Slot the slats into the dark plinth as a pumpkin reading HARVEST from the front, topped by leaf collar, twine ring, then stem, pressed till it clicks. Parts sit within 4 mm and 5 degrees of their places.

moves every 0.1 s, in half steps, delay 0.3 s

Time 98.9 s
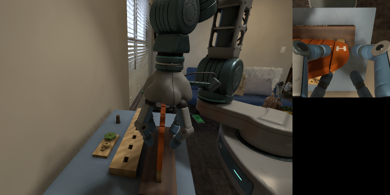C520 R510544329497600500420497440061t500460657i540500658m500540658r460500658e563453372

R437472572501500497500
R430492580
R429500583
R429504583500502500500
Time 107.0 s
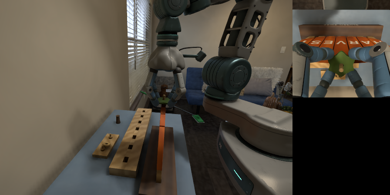C520 R514538358500600500420500440044t500469656i532500656m500531656r469500656e581455378

Rt500497500i503500500m500503500r497500500
Rt500496500i504500500m500504500r496500500
Rm500503500
hold
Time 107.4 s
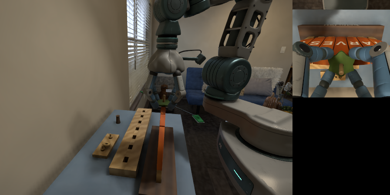C520 R514539358500600500420500440050t500465656i535500656m500534656r466500657e580455378

Rt500498501i503500501m500503501r496500501
R500488500t500497501i503500501m500504501r496500501
R500468500t500497501i503500501r496500501
R488452503500502500500t500501500i497500499m500497499r503500499
R469446508500504500500t500509498i486500496m500485496r515500496
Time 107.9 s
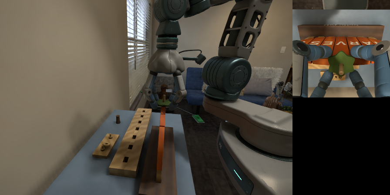C520 R514539359500600500420500440056t500462657i538500657m500537657r462500657e581455378

R445472515502508499500t500502500i495500499m500495499r506500499
R424520521502512499500t500511497i483500494m500483494r517500494
R413556526500514500500t500497501i506500502m500507502r493500502
R409568528500514500500t500497502
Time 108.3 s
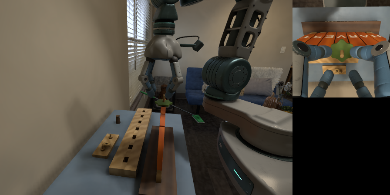C520 R508529360500600500418500442044t500467656i531500655m500530655r470500655e577454376

R411568527501512502500m500511504r489500504
R411570527501514502500e401516497
R409570528501514502500i502500501
R410568530502514504500
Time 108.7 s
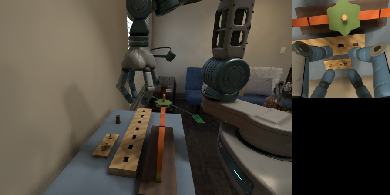C520 R489542366501600499413501450052t500464657i534500657m500535657r465500657e557454372

R415572526502514504500
R424582521501514502500
R439592521501512502500
R456602515
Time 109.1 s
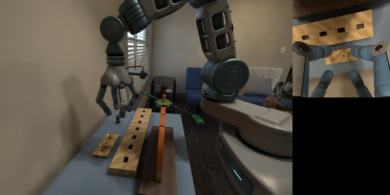C520 R471556372501600500409501460054t500464658i537500657m500536658r464500658e535460372

R475596508
R490576503
R499548503
R501522502
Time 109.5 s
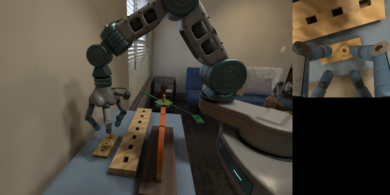C520 R461576375501600500407501464054t500464658i537500657m500536658r464500658e519469372

hold
hold
hold
R502512499
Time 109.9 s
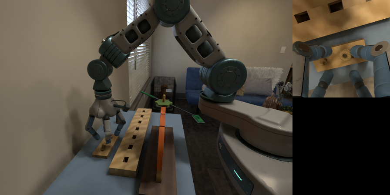C520 R461582375500600500407500464054t500464658i537500657m500536658r464500658e516471372

R502524499500502500500
R502530499
R500528500501502502500t500506500i495500500m500495500r505500500
R500522500
R500516500t500506500i495500500m500495500r505500500
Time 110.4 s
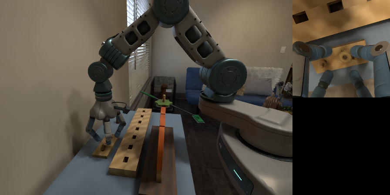C520 R461585375500600500406500465054t500464658i537500657m500536658r464500658e515473372

R500512500t500506500i495500500m500495500r505500500
R500512500t500506500i495500500m500495500r505500500
Rt500506500i495500500m500495500r505500500
Rt500506500i495500500m500495500r505500500
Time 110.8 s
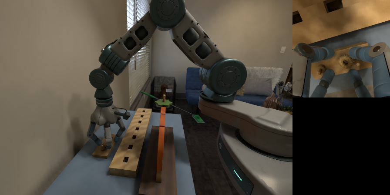C520 R461590375500600500406500466042t500471658i531500657m500531658r469500658e513475372

Rt500501500i495500500m500495500r505500500
Ri495500500m500495500r505500500
Ri499500500m500499500r505500500
Rr505500500
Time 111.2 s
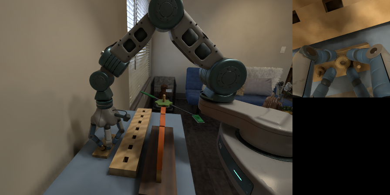C520 R461591375499600500406500466031t500477658i526500658m500526658r474500658e513475372

Rt500507497i491500496m500490496r508500496
Rt500516492i476500488m500476488r521500488
Rt500520489i468500482m500469482r528500482
Rt500514493i474500487m500475487r522500488
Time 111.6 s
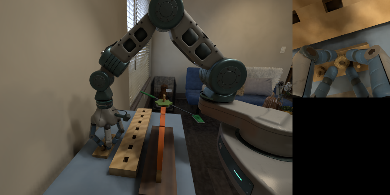C520 R461591375499600500406500466031t500476658i526500658m500526658r478500658e513475372

Rt500509496i483500491m500484491r514500492
Ri482500490m500483490r515500491
Rt500510495i481500489m500482489r516500490
R501494502t500511495i480500489m500481489r517500490
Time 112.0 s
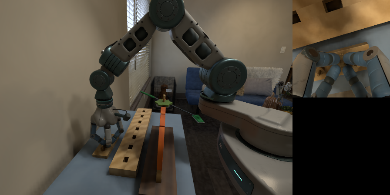C520 R461590375499600500406499466014t500484654i518500655m500517655r485500654e513475372

R501474502t500512494i478500488m500480488r519500489
R504442498i477500487m500478487r520500488e535478503
R513412496i478500488m500480488r518500489e549462501
R531402492500496500500t500513493i477500486m500478487r520500488e566450499
R554410483499490498500t500514492i474500484m500475485r523500486
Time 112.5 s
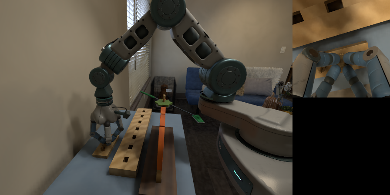C520 R461585375499600500406500466014t500484655i518500655m500517655r485500654e516472373

R572416479499488498500t500515491i473500483m500474484r524500485
R578418478499488498500t500516491i472500482m500473483r525500484
R579420475499488498500t500516490i471500481m500473481r525500482
R579420475499488498500t500517490i470500480m500472481r526500482
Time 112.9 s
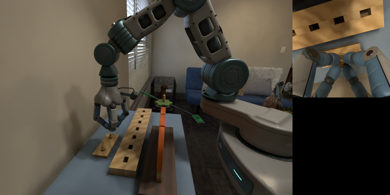C520 R471565372499600500408499461014t500484655i518500656m500517655r485500654e533461372

R579420475499486498500t500518489i469500479m500471480r527500481
R580420477501486497500m500470479r528500480
R578420478501488497500
R577420476498488496500
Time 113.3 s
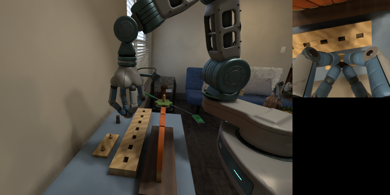C520 R488548367498600500412499453014t500484655i518500656m500517655r485500654e555454373

R579420475498486496500
R578422478501486497500
R565446482501488497500
R542488486
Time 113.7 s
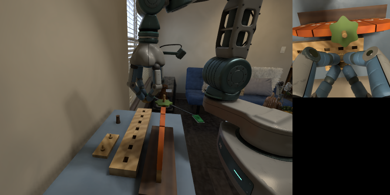C520 R504531362499600500417499445014t500484655i518500656m500517655r485500654e575454376

R521514492
R507512497t500516491i472500482m500473482r525500483
R502504499t500511494i478500487m500480488r518500489
hold
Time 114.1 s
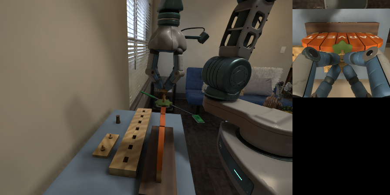C520 R514526359499600501420500441014t500484655i518500656m500517655r485500654e583455379

hold
hold
R500504500
R499510498
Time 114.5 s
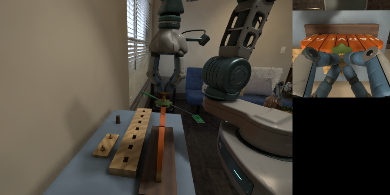C520 R514527359500600500420500440014t500484655i518500656m500517655r485500654e583455379

R499512498
R500512500
R500512500
R500512500
R500510500
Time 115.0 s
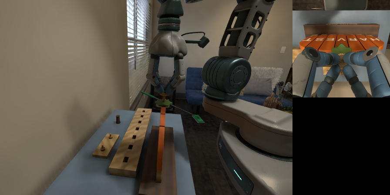C520 R514529359500600500420500440014t500484655i518500656m500517655r485500654e583455379

R500510500
R500512500
R500512500
R500512500
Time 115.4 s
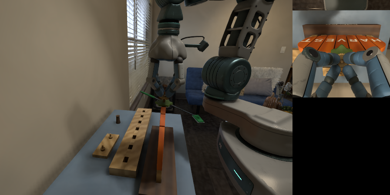C520 R514531359500600500420500440014t500484655i518500656m500517655r485500654e582455379

R500510500i479500488
Rt500505497i486500492m500487492r511500493
R500500500t500494501i500500499m500502499r496500500
Rt500487503i511500502m500512502r486500503
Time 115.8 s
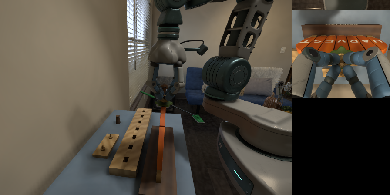C520 R514534359500600500420500440014t500484655i518500656m500517655r485500654e582455379

Rt500485503i513500502m500515503r483500504
Rt500490502m500513503r486500503
Ri506500501m500506501r494500501
hold
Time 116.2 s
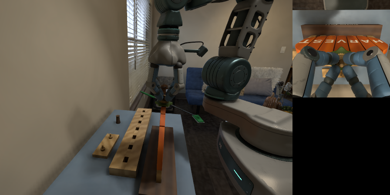C520 R514534359500600500420500440027t500476656i522500656m500522655r479500655e582455379

R500488500
R500468500
R493452508t500502499i497500499m500497499r503500499
R481444525t500506498i491500497m500491497r509500497
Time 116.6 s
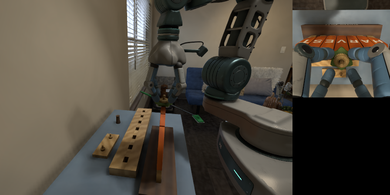C520 R514534359500600500420500440043t500469657i531500657m500531657r469500657e582455379

R465470543t500502499i496500499m500497499r504500499
R453518560t500506498i491500497m500492497r509500497
R446556568500500500500t500498502i504500502m500504502r496500502
R443568572r495500502
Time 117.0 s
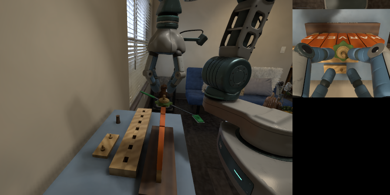C520 R511524362499600500420500440035t500472656i526500656m500526656r474500656e581455377

R444568573
R444568573t500498500
R442568572
R443568572
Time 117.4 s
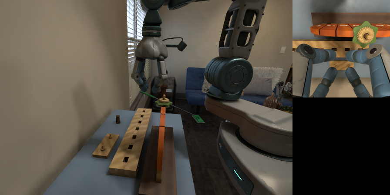C520 R500535376501600499420500440037t500472658i527500657m500527657r473500657e568453376

R443568572e424524532
R443568572
R444568573501500502500
R442568572
